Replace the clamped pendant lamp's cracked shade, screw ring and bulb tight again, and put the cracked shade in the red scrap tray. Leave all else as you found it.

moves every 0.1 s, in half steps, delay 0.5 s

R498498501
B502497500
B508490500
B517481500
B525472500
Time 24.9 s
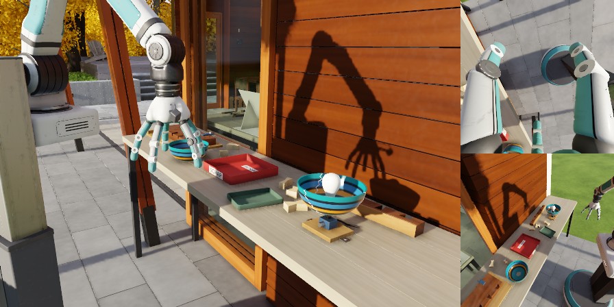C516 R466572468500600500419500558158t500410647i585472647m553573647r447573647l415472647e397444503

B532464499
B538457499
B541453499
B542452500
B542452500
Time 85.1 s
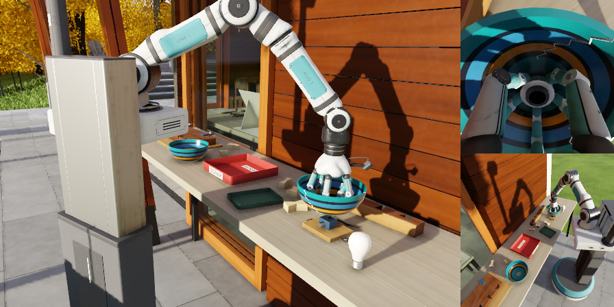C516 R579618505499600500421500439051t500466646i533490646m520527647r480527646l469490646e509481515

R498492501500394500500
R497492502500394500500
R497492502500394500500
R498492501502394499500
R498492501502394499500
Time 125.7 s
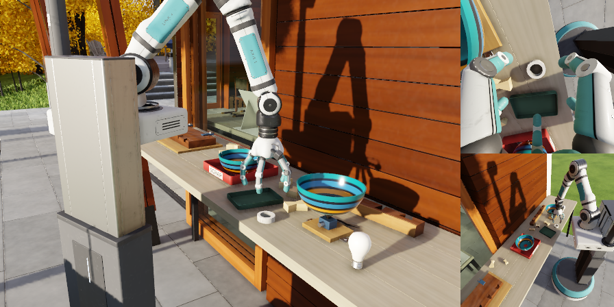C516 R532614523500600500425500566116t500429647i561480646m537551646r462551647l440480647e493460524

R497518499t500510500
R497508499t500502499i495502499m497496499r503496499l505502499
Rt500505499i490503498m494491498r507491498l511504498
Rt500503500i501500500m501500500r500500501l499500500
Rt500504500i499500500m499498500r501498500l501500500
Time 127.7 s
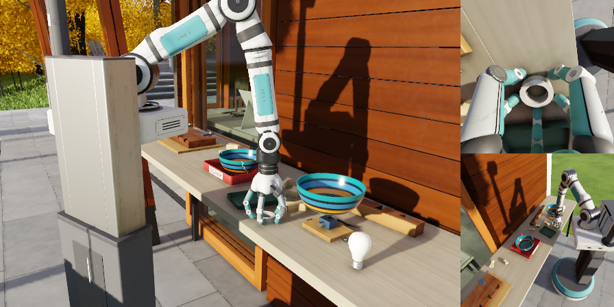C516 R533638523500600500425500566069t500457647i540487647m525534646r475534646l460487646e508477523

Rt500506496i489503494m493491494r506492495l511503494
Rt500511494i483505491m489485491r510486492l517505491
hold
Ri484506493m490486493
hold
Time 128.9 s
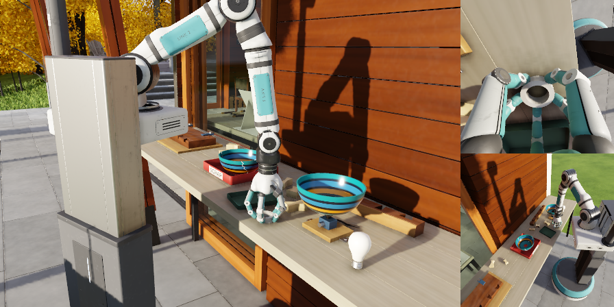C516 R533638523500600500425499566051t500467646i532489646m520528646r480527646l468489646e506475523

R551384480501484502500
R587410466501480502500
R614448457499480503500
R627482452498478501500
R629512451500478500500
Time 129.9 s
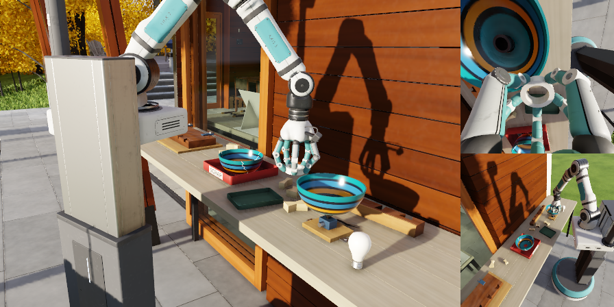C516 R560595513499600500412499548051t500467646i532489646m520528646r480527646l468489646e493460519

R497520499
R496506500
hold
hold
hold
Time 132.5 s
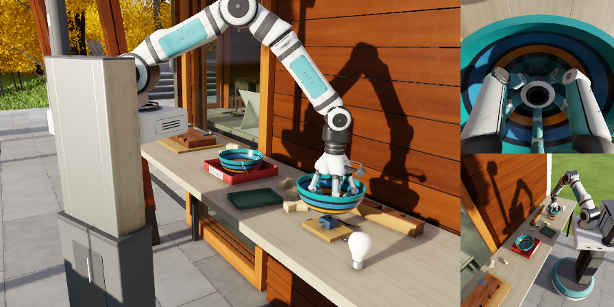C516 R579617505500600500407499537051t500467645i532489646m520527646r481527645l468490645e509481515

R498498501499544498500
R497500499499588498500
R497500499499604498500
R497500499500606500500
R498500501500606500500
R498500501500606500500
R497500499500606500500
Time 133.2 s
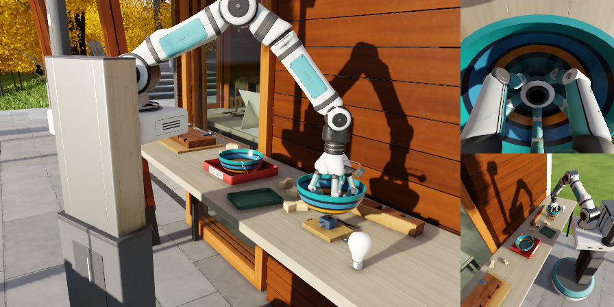C516 R579617505500600500417500556051t500467646i532489646m520527646r481527645l468490645e509480515

R497500499500608500500
R498500501500608500500
R498500501500606500500i484507494m490486494r507486494
R497500499500606500500
R497500499500606500500
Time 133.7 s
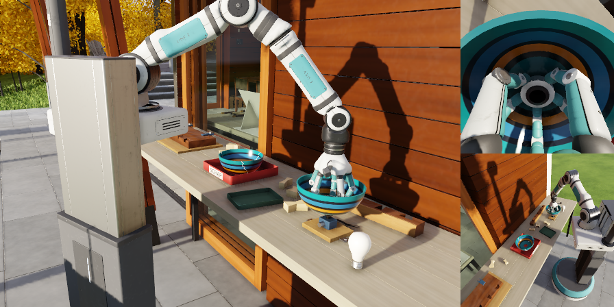C516 R579617505500600500500500600051t500467646i532489646m520527646r481527645l468489645e509480515

R498500501500606500500
R498500501500606500500
R497500499500606500500
R497502499502608499500
R497502499499608498500
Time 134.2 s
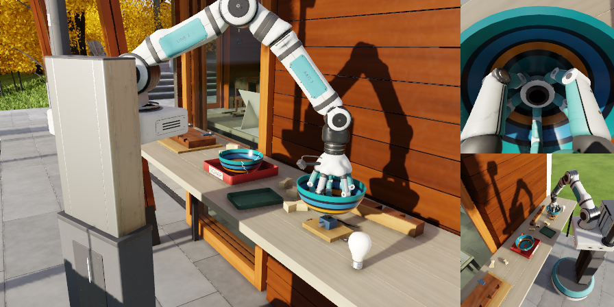C516 R579617505500600499584501555051t500466646i533489646m520527646r480526645l468489646e509481515

R498500501500606500500
R498500501500606500500
R498502501500606500500t500511496m492486494r509487494l517506493
R498500501499606498500
R498500501499608498500
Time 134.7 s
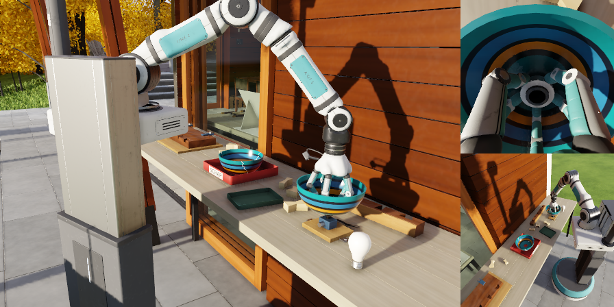C516 R579617505499600500592501460051t500466646i532489646m520527646r480526645l468489646e509481515

R498502501500608500500
R498502501500606500500
R498500501499606498500
R498500501499606498500
R498502501500606500500
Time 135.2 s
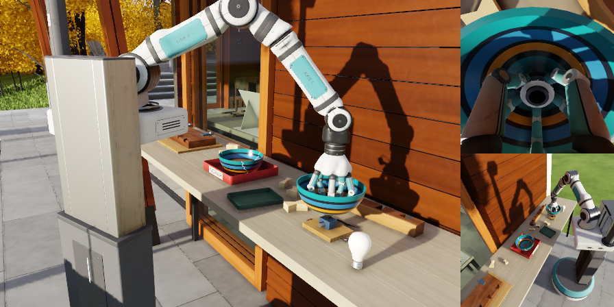C516 R579617505500600500518500402051t500466646i532489646m520527646r480526645l468489646e509481515

R498502501500606500500
R498500501500606500500
R498500501500580500500
R498500501500538500500
hold
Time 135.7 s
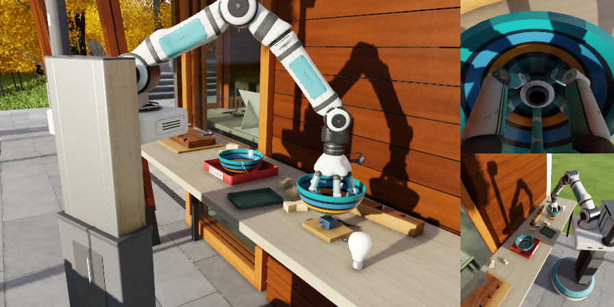C516 R579617505500600500428500431051t500466646i532489646m520527646r480526645l468489646e509481515

hold
Rt500508497i489505496m494489496r506491496l512505496
Rt500502499i497501499m498497499r502497499l504501499
R499498498t500499500i501500500m500501500r499500500l499500500
hold
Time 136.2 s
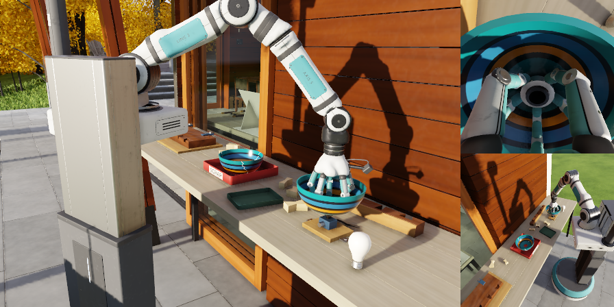C516 R579617505500600500401500490051t500467646i532489646m520527646r480526645l468489646e509481515

R497500499500496500500t500499500m501500500r500500499
R498500501500486500500t500499500i501500500m501500500r500501500l500499500
R498500501500452500500t500496500i503499500m502502500r499502500l497499500
R497498499499416498500i504498500m503502500r498503500l496499500
R497496499499398498500t500498500i502499500r499502500l498499500
R497496499500394500500m501501500
R498498501500394500500t500499500i501500500r500501500l499500500
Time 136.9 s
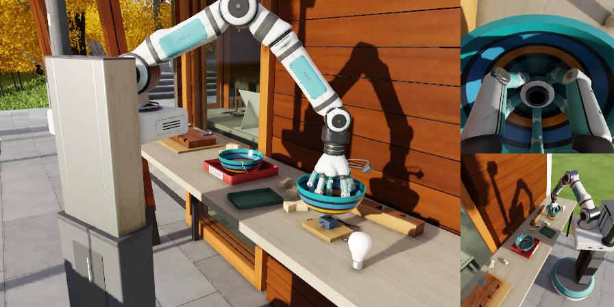C516 R579617505500600500401500485055t500464646i534489646m521530646r479528646l466489646e509481515

R497498499500394500500m500501500
R496498500500394500500r499502500
R497498499500394500500t500499500r499501500
R498498501500394500500r499501501
R498498501500394500500
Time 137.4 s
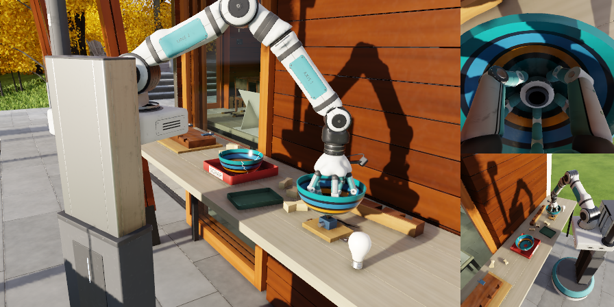C516 R579618505500600500449500414062t500461646i537488646m523532646r477531646l463487646e509481515

R497498499500394500500
R497498499500394500500
R497498499500394500500
R498498501500394500500
R497498499500394500500
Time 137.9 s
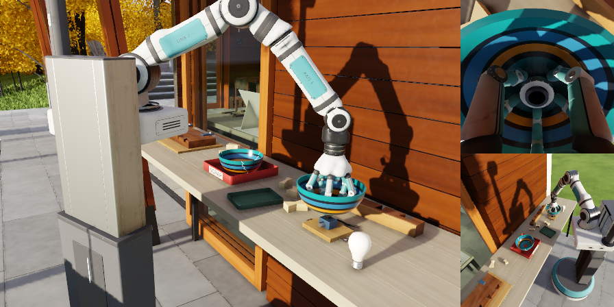C516 R579618505500600500543500410064t500460646i538488646m523532646r476533646l462488646e509481515

R497498499500394500500
R497498499500394500500
R498498501500394500500
R498498501500394500500
R497498499500394500500
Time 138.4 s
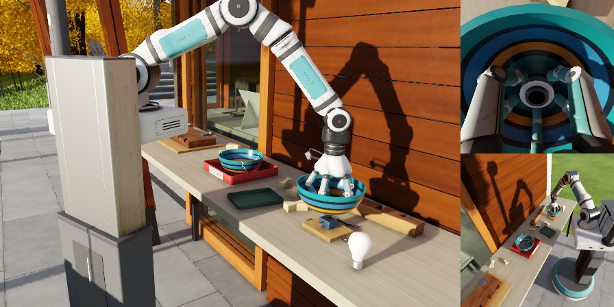C516 R579618505500600500599500486065t500460646i538488646m523532646r476533647l462488646e509481515

R497498499500394500500
R497498499500394500500
R498496501499394498500
R498496501499394498500
R496498500500394500500
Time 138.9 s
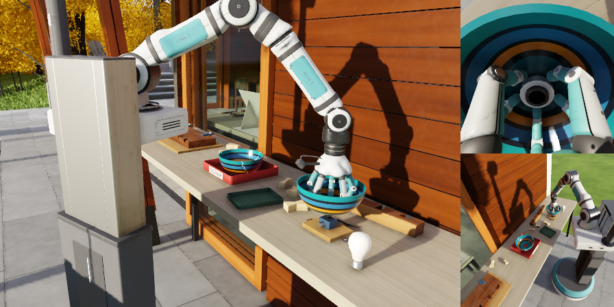C516 R579618505500600500567500574065t500460646i538488646m523532646r476533647l462488646e509481515

R496500500500394500500
R497498499500394500500
R497496499500394500500
R497498499500394500500
R497498499500422500500
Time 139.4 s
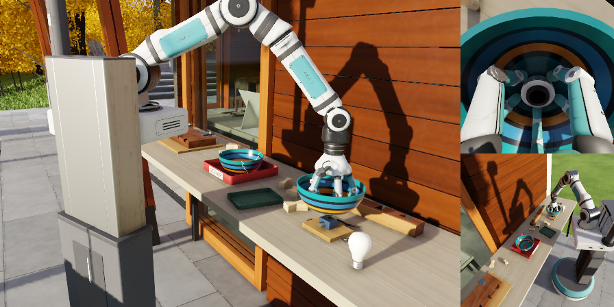C516 R579617505500600500475500597065t500460646i538488646m523532646r476533647l462488646e509481515

R498498501500464500500
hold
hold
R497498499
Rt500503500i497501500m498497500r502497500l503501500
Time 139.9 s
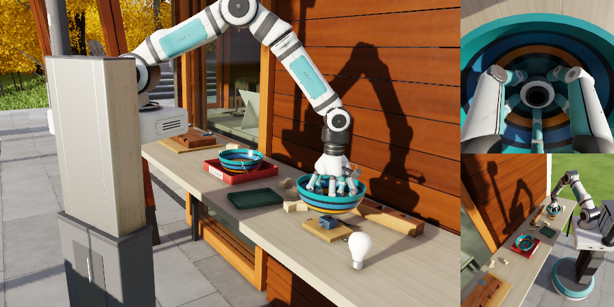C516 R579618505500600500408500540065t500460646i538488646m523532646r476533647l462488646e509481515

Rt500506500i494502500m496495500r505494500l506502500
Rt500509500i491503500m494492500r506492500l509503500
Rt500510500i490503500m494492500r506492500l510503500
R497498499499504498500t500501499i497501498m498497498r502497498l503501498
R497500499500512500500t500505497i490503495m493491495r507491495l510503495
R497500499500548500500t500510495i484506492m489485492r511485491l517505492
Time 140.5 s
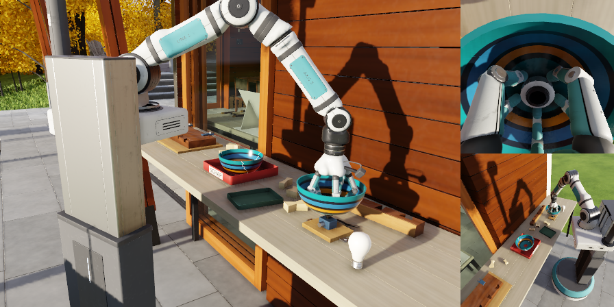C516 R579618505500600500407500537059t500463646i536488646m522530646r478530647l465488646e509481515

R497498499500584500500t500511495m490486493r510486492
R497496499499602498500l516505493
R497496499500606500500t500510496r509487493
R497496499500606500500
R497496499500606500500
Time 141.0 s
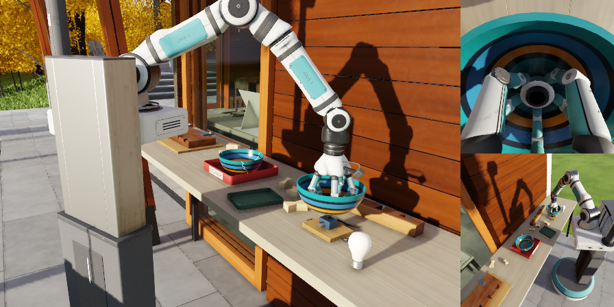C516 R579618505500600500414500551052t500466646i532489646m520528646r480527646l467489646e509481515

R497496499499606498500
R497496499499606498500
R498496501500606500500
R497496499500606500500
R497496499500606500500
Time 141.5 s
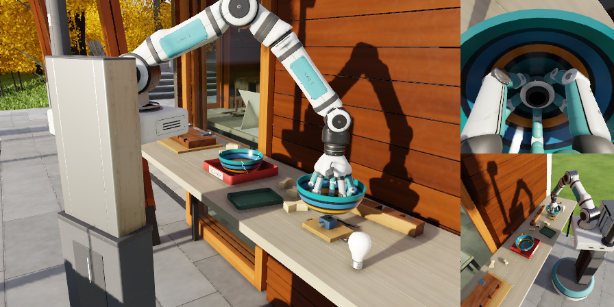C516 R579618505500600500492500600051t500466646i532489646m520527646r481527646l468490646e509481515

R497496499499606498500
R497496499499608498500
R498496501500606500500
R498496501500606500500
R498496501500606500500
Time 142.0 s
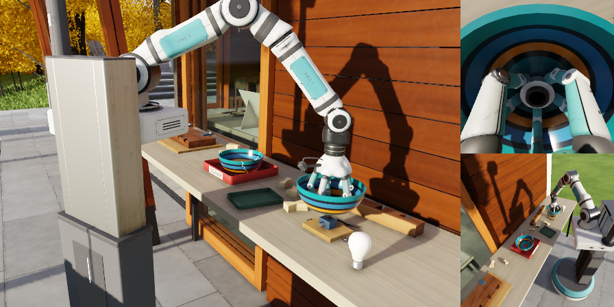C516 R579618505499600500579501562051t500466646i532489646m520527646r481527646l468489646e510481515

R498496501499606498500
R498496501499606498500
R498496501500606500500
R498496501500606500500
R498496501500606500500
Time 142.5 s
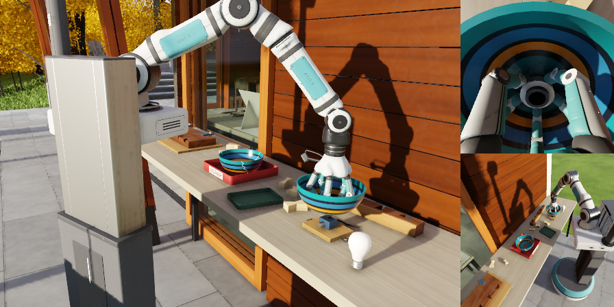C516 R579618505499600500595501469051t500466646i532489646m520527646r480527646l468489646e510481515

R498496501500606500500
R498496501500608500500
R498496501499606498500
R498496501499606498500
R498496501500606500500i485507493l516504493
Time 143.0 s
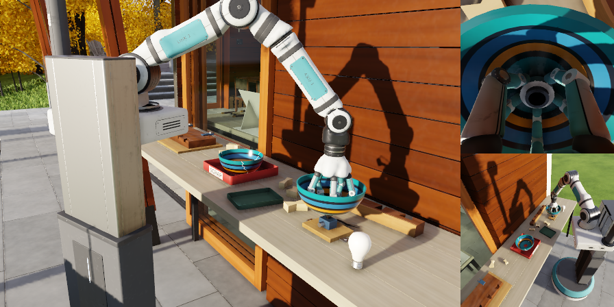C516 R579618505499600500527500404051t500466646i532489646m520528646r480527646l467489646e510481515

R498496501500606500500
R498496501500606500500
R498496501500606500500
R497496499500580500500
R497496499500538500500
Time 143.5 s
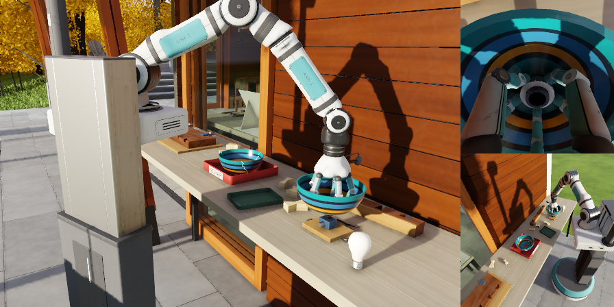C516 R579618505500600500435500424051t500466646i532489646m520528646r480527646l468490646e510481515

hold
hold
Rt500507498i490505496m494490496r506491496l512503496
Rt500502499i497501499m498497499r502497499l503501499
Rt500499500i501500500m500501500r500501500l499500500
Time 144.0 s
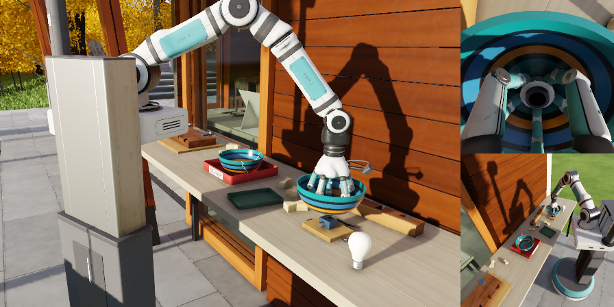C516 R579618505500600500401500489051t500466646i532489646m520528646r480527646l468489646e510481515

R498496501500498500500
R498496501500496500500t500499500m501500500r500501500
R497498499500488500500i501500500m501500500l499500500
R497498499502452499500t500497500i503499500m502502500r498502500l497499500
R497498499502416499500
R497498499500398500500l499499500
R497498499500394500500
R497498499500394500500t500499500i501499500m501501500r499502500l499500500
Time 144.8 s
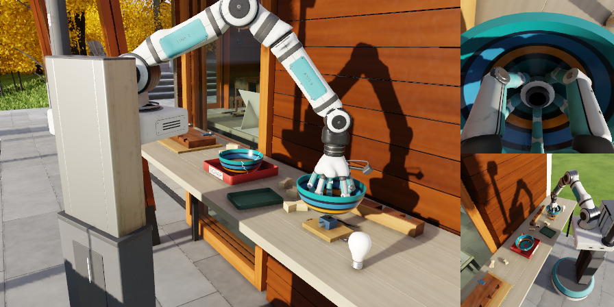C516 R579618505500600500401500487056t500465646i534489646m521530646r479529646l466489646e510481515

R497498499500394500500t500498500
R498498501500394500500i501500500l498500500
R498498501500394500500
R497498499502394499500
R497498499502394499500i501500500
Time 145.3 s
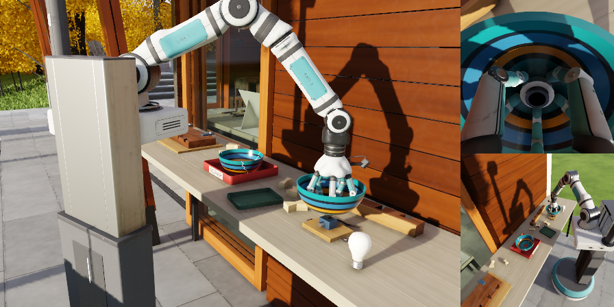C516 R579618505500600501441500419061t500462646i537488646m522532646r477531646l464488646e510481515

R497496499500394500500
R498496501499394498500
R498498501500394500500
R497498499500394500500
R497498499500394500500
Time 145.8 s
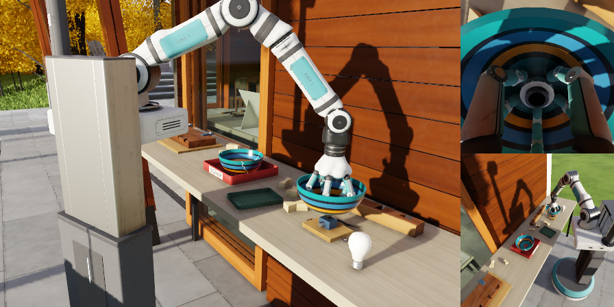C516 R579618505499600501534501406064t500460646i538488646m523532647r476532647l462488646e510482515

R497498499500394500500
R498498501500394500500
R498498501500394500500
R497498499500394500500
R497498499500394500500
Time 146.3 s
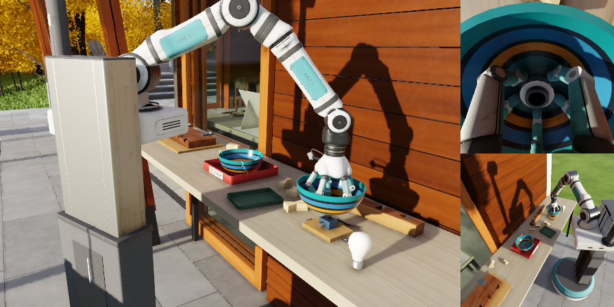C516 R579618505500600500597500476064t500460646i538488646m523532647r476532647l462488646e510481515

R497498499500394500500
R498498501500394500500
R497498502500394500500
R496496500500394500500
R497496499500394500500
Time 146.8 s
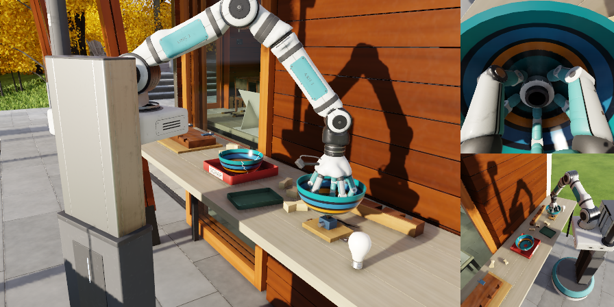C516 R579618505499600500574501568064t500460646i538488646m523532647r476532647l462488646e510481515

R497498499500394500500
R497498499500394500500
R497498499502394499500
R497498499502396499500
R497498499500422500500
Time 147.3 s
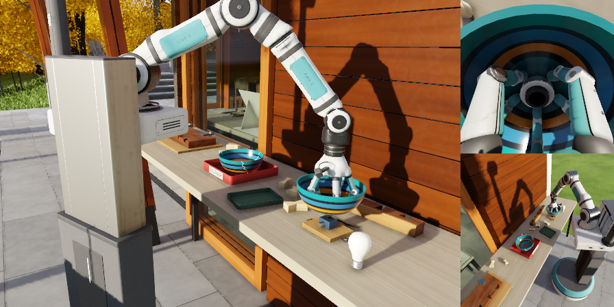C516 R579618505500600499485501599064t500460646i538488646m523532647r476532647l462488646e510481515

R497498499500462500500
hold
hold
Rt500499500
Rt500502500i497501500m498497500r502497500l503501500
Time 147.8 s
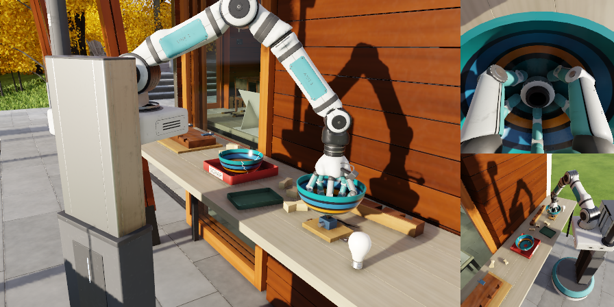C516 R579618505500600500411500545064t500460646i538488646m523532647r476532647l462488646e510481515

Rt500506500i494502500m496494500r504494500l506502500
Rt500509500i491503500m494492500r506492500l509503500
R498498501499502498500t500510500i490503500m494492500r506492500l510503500
R498498501499504498500t500499500i498500499m498497499r502497499l502500499
R498498501500512500500t500504498i492503496m493490495r506491495l509502496
R498500501500548500500t500510495i485505492m489485491r510486491l515505492
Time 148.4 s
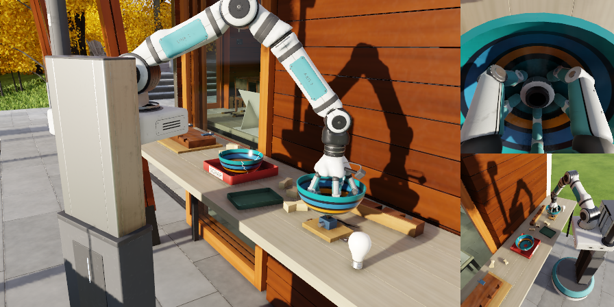C516 R579618505500600500407500536059t500462646i536489646m521530647r478530647l464489646e510481515

R500498500500586500500t500512495i483506492m488485491r511485492l517506492
R497496499500602500500i484506493r510486493l516505493
R497496499500606500500
R497496499499606498500t500510496
R497496499499606498500
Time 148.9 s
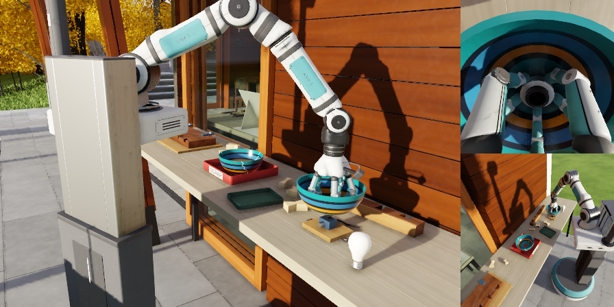C516 R579618505500600500414500551051t500466646i532489646m520527647r481527646l467490646e510481515

R497496499500606500500
R497496499500606500500
R497496499500606500500
R497496499500606500500
R497496499500606500500
